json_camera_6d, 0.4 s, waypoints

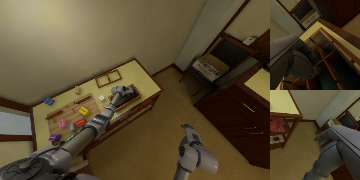R 318 301 610, 0 47 88, 34 -83 45, 96, tips 15 -12 123, 26 105 124, 5 106 125, -16 106 122, -40 102 103. L -46 51 971, 8 42 90, -88 46 -14, 2, tips 15 -38 124, 21 -56 125, 5 -54 125, -12 -43 56, -28 -41 51. Base. Camera 1783, 0 -47 -88
{"right": {"position": [0.318, 0.301, 0.610], "rotation": [-0.941, -0.299, 0.159, 0.338, -0.829, 0.445], "gripper": 0.096, "thumb": [0.015, -0.012, 0.123], "index": [0.026, 0.105, 0.124], "middle": [0.005, 0.106, 0.125], "ring": [-0.016, 0.106, 0.122], "little": [-0.040, 0.102, 0.103]}, "left": {"position": [-0.046, 0.051, 0.971], "rotation": [0.474, 0.782, -0.405, -0.877, 0.461, -0.136], "gripper": 0.002, "thumb": [0.015, -0.038, 0.124], "index": [0.021, -0.056, 0.125], "middle": [0.005, -0.054, 0.125], "ring": [-0.012, -0.043, 0.056], "little": [-0.028, -0.041, 0.051]}, "base": [0.000, 0.000, 0.000]}

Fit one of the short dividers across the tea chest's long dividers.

{"right": {"position": [0.318, 0.301, 0.610], "rotation": [-0.940, -0.300, 0.161, 0.340, -0.828, 0.445], "gripper": 0.096, "thumb": [0.015, -0.012, 0.123], "index": [0.026, 0.105, 0.124], "middle": [0.005, 0.106, 0.125], "ring": [-0.016, 0.106, 0.122], "little": [-0.040, 0.102, 0.103]}, "left": {"position": [-0.046, 0.051, 0.971], "rotation": [0.474, 0.782, -0.405, -0.877, 0.461, -0.136], "gripper": 0.008, "thumb": [0.015, -0.036, 0.123], "index": [0.021, -0.059, 0.125], "middle": [0.005, -0.058, 0.125], "ring": [-0.012, -0.043, 0.056], "little": [-0.028, -0.041, 0.051]}, "base": [0.000, 0.000, 0.000]}
